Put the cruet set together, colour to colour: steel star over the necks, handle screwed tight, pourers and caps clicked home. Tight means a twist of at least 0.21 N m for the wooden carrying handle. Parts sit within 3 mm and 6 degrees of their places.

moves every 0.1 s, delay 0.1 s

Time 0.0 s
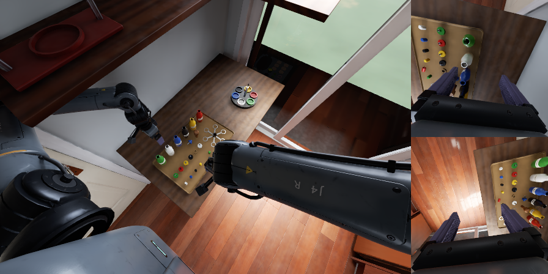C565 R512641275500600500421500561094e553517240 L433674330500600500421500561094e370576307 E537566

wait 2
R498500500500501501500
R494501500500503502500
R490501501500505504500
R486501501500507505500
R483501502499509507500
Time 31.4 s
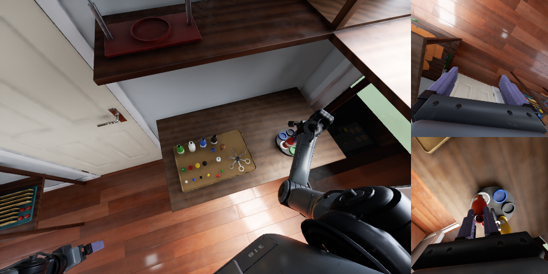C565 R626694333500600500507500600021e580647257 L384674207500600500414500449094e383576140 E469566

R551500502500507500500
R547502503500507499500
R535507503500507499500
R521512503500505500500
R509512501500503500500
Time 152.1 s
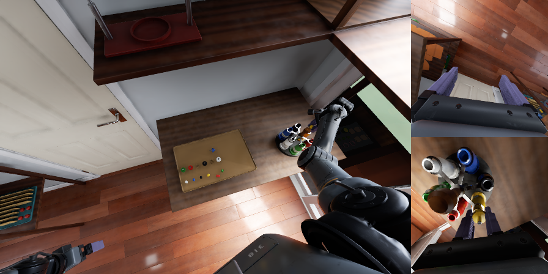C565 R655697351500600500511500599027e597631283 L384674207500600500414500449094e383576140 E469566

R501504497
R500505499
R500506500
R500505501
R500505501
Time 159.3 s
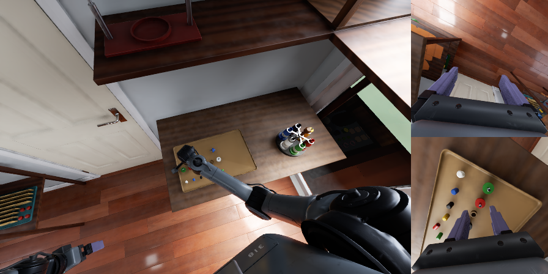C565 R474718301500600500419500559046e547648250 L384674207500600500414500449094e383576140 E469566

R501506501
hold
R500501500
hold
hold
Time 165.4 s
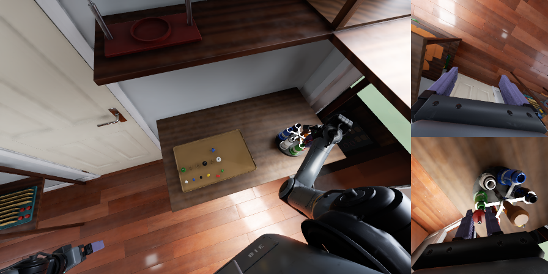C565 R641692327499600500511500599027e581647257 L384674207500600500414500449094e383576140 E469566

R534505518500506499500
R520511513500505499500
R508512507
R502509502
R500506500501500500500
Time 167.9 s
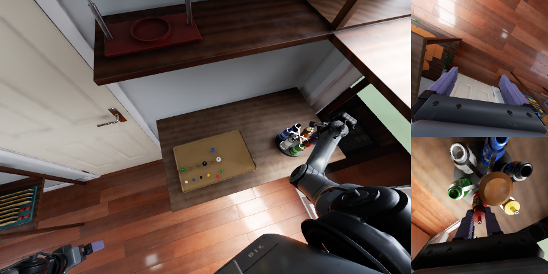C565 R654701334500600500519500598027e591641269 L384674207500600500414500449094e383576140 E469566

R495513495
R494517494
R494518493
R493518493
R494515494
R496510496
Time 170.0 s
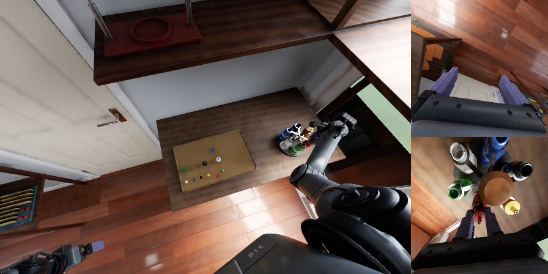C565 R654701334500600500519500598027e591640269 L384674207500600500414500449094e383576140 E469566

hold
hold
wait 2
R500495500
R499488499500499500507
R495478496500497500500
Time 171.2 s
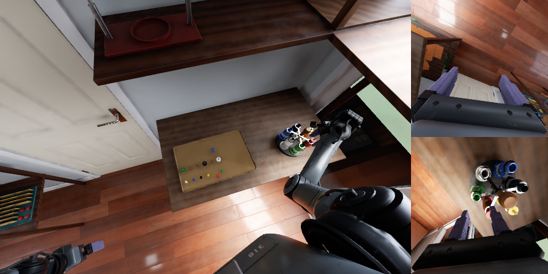C565 R642685326501600500507500600046e585645260 L384674207500600500414500449094e383576140 E469566

R449499485499491500500e470510473
R449502487499490500500e471508473
R448504489500490501500
R449506490500489501500
R448507491500489500500
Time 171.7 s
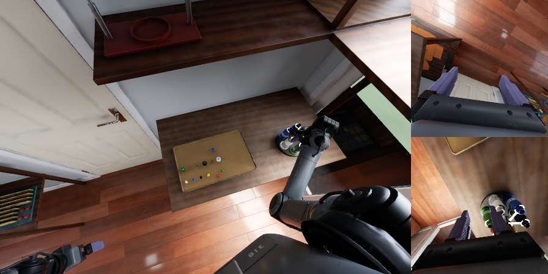C565 R614685319500600500489500599046e570650244 L384674207500600500414500448094e383576140 E469566

R448507492500489500500
R449508494500488501500
R449509494500488501500
R449509494500488501500
R449510494500488500500
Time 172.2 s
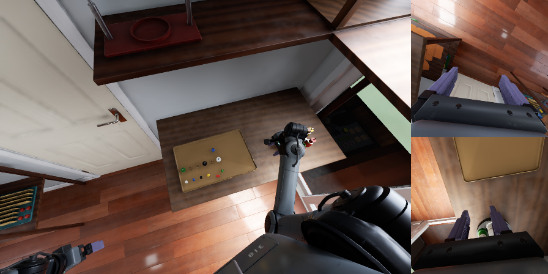C565 R585690315500600500467500594046e562650230 L384674207500600500414500449094e383576140 E469566

R449510495500488500500
R450510495500488501500
R449511496500488501500
R449512496500488500500
R450512495500489500500
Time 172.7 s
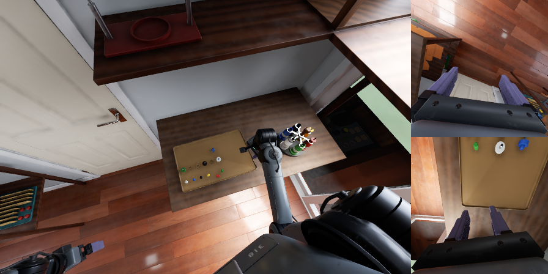C565 R557696313500600500446500584046e565649223 L384674207500600500414500449094e383576140 E469566

R450512495500489501500
R450513496500489501500
R450514497500489501500
R450514497500490501500
R450515496500490500500
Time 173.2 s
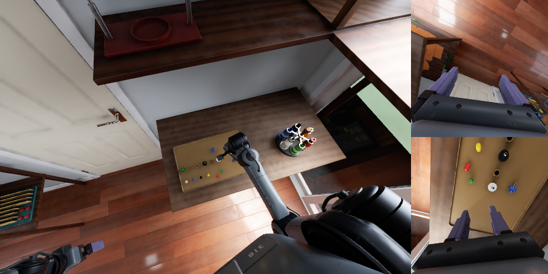C565 R529703310500600500430500571046e569649228 L384674207500600500414500449094e383576140 E469566

R450517496500491500500
R451518496500492501500
R454519496500492501500
R458520497500492500500
R469520498500493500500
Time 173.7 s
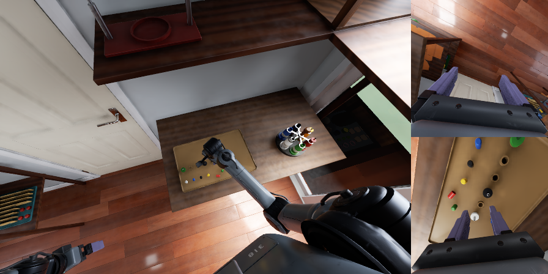C565 R503713308501600500419500559046e564650240 L384674207500600500414500449094e383576140 E469566

R481519499500494501500
R492515499
R498509500
R500505500
R500503500
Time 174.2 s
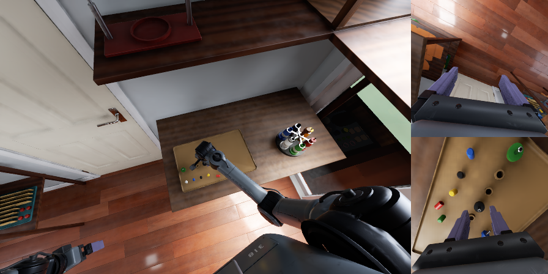C565 R495721308500600500415500553046e559650245 L384674207500600500414500449094e383576140 E469566

hold
hold
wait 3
R501505500
R501512500
R501519500
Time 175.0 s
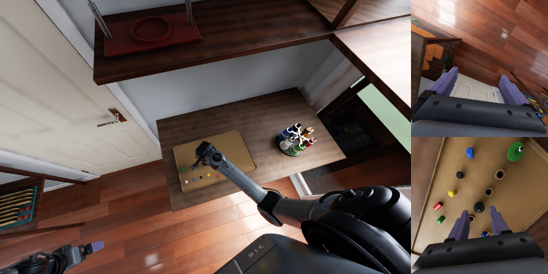C565 R495722308500600500415500553046e559650245 L384674207500600500414500449094e383576140 E469566

R500523500
R500519500e499499507
R500512500
R500506501
hold
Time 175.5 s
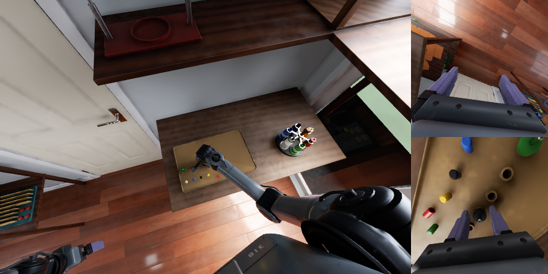C565 R496732308500600500415500553046e558650248 L384674208500600500414500449094e383576140 E469566

R500500500
R501500500500500500460
R501500500500500500460
R500500500500500500460
hold
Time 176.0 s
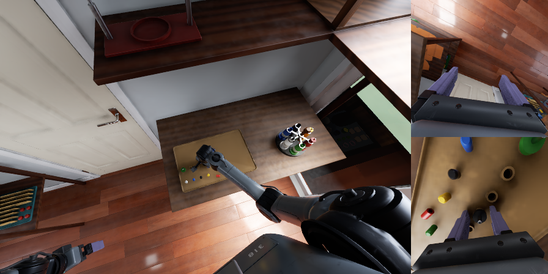C565 R496732308500600500415500553046e558650248 L384674207500600500414500449094e383576140 E469566

R500500500500500500460
R500500500500500500471
hold
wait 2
R500494500
R501487500
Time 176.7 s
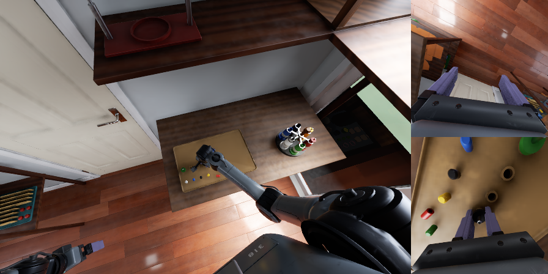C565 R496732308500600500415500553027e558650248 L384674207500600500414500449094e383576140 E469566

R505482502500502500500
R512479505500504500500
R525479510500506500500
R538482513500507500500
R546485516500507500500
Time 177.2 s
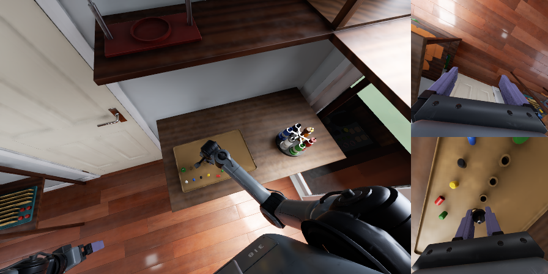C565 R504722311499600500419499559027e562650244 L384674207500600500414500449094e383576140 E469566

R547487517500507499500
R548488518500508499500
R549489519500509500500
R549490518500510500500
R549491518500510499500
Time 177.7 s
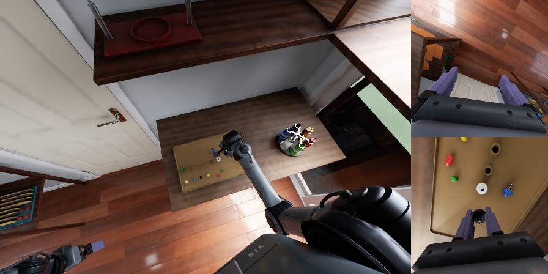C565 R531715320499600500429499571027e565650237 L384674207500600500414500449094e383576140 E469566

R549491518500510499500
R549490518500510500500
R549490519500511500500
R549490519500511499500
R549490519500511499500
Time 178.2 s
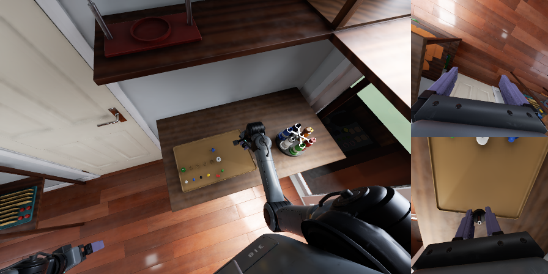C565 R558710330499600500445500583027e563650239 L384674207500600500414500449094e383576140 E469566

R549489519500511499500
R549489518500511500500
R549490518500511500500
R549490518500511499500
R549489519500511499500
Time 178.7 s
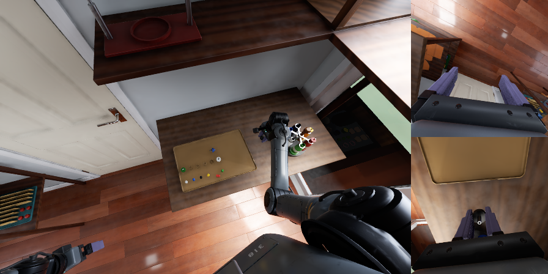C565 R585704340499600500463500593027e565650250 L384674207500600500414500449094e383576140 E469566

R549488518500510500500
R549488518500510500500
R549488518500510499500
R549488518500509499500
R549488517501508500500
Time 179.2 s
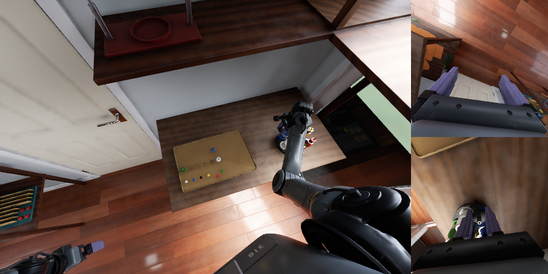C565 R612698350500600500482500598027e575646265 L384674207500600500414500449094e383576140 E469566

R549488516501508500500
R548490516500508499500
R545493515500507499500
R534500511500506500500
R522507507500505500500
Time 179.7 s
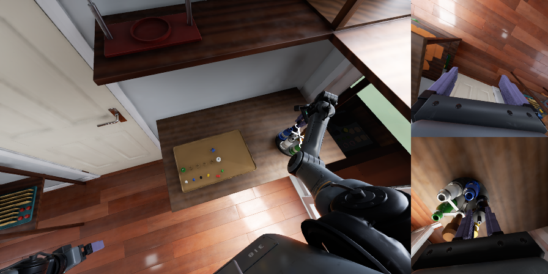C565 R638693358500600500497500600027e589636280 L384674207500600500414500449094e383576140 E469566

R510510503
R503508501
R500506500
R500503500
hold
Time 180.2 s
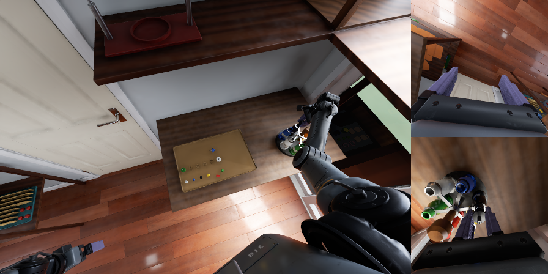C565 R642697359500600500500500600027e593632284 L384674207500600500414500449094e383576140 E469566

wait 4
R499501500
R499503499
R499505499
R500506500
R500505500
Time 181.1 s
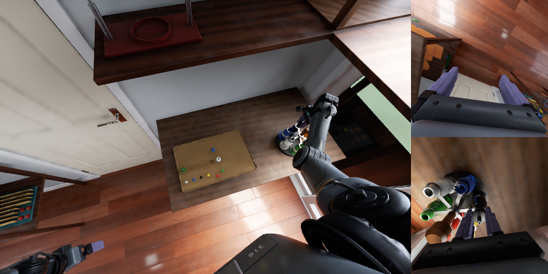C565 R642699359500600500500500600027e593632284 L384674207500600500414500449094e383576140 E469566

R500505500
R500506500e503500498
R500505500e504500498
R501503500e501499499
Re500499500
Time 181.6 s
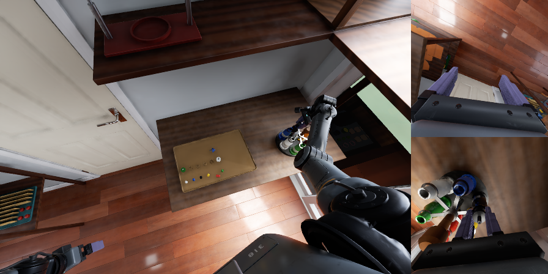C565 R642701359500600500500500600027e594632284 L384674207500600500414500449094e383576140 E469566

hold
hold
R498505497
R496509495
R495513493
